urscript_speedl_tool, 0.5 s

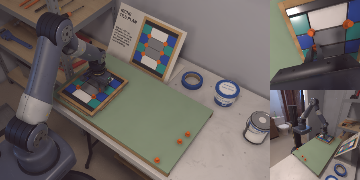R -170 1101 949, 0 100 0, -84 0 54, 13. Base. Camera 1917, 0 76 65, 100 0 0

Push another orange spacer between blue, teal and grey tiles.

speedl(in_tool([0.000, 0.000, 0.002, 0.00, 0.00, 0.00]), a=5)
rq_move(191)
set_base([0.000, 0.000, 0.000])
